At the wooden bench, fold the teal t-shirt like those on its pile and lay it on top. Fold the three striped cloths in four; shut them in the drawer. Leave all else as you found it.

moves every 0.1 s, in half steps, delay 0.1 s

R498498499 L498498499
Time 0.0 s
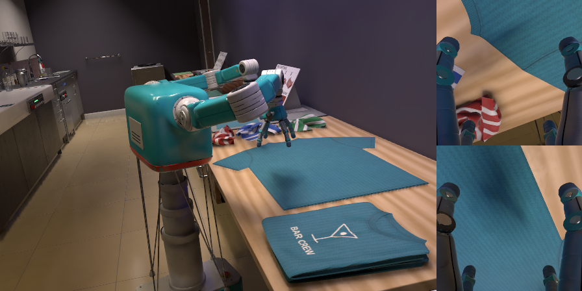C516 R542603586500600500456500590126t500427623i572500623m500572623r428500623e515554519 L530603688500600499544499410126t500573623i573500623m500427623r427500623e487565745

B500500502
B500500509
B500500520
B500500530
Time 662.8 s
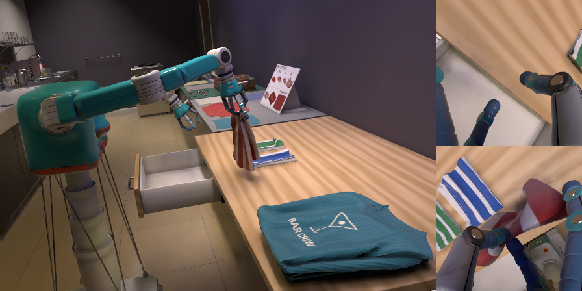C516 R510579608526596508408527473000t500492621i575500622m500505619r425500622e441542558 L458616726552585509583447516036t500525623i596500609m500476623r405500610e375579767

R462494541500504500500
R462494541
R462494541500502500500
R462496541502502501500
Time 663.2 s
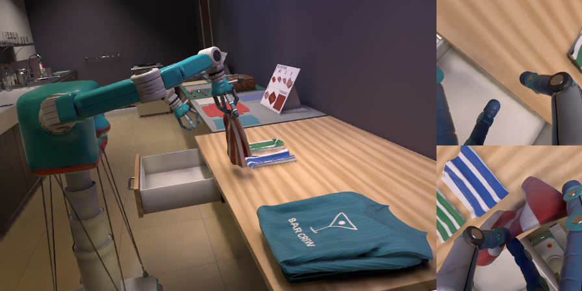C516 R503578617526596507407527475000t500492621i575500622m500505619r425500622e441541559 L458616726552585509583447516036t500525623i596500609m500476623r405500610e375579767

R462496541502502501500
R461498540500502500500
R461498540500502500500
R460498538500502500500
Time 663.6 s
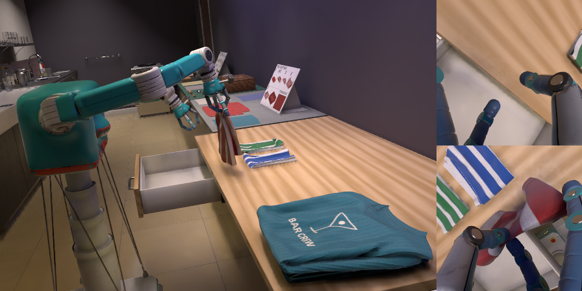C516 R494578626527596507407527477000t500492621i575500622m500505619r425500622e441540561 L458616726552585509583447516036t500525623i596500609m500476623r405500610e375579767

R460498538500502500500
R459498539500502500500
R457500538
R458500537499502502500
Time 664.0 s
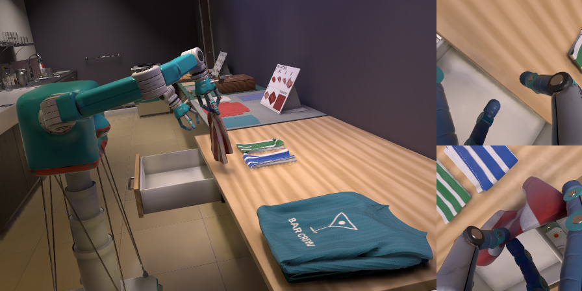C516 R486579634527596506406528478000t500492621i575500622m500505619r425500622e441539565 L458616726552585509583447516036t500525623i596500609m500476623r405500610e375579767

R460502538
R460502538502504501500
R458502537e498494521
R458500537500502500500e496492525
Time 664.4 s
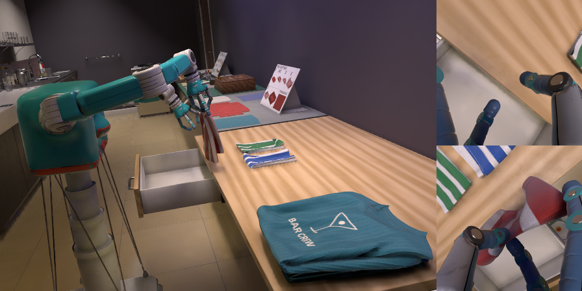C516 R477580642526596506406527480000t500492621i575500622m500505619r425500622e441539570 L458616726552585509583447516036t500525623i596500609m500476623r405500610e375579767

R459502539500502500500e496496529
R461506540
R463506539500502500500
R463506539
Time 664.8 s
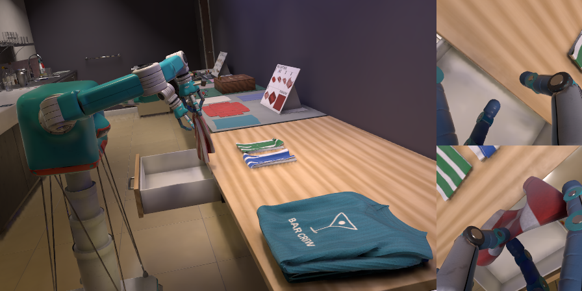C516 R469581651527596505406527481000t500492621i575500622m500505619r425500622e440538576 L458617726552585509583447516036t500525623i596500609m500476623r405500610e375579767

R463508539500502500500
R465512540
R470518540
R472522540
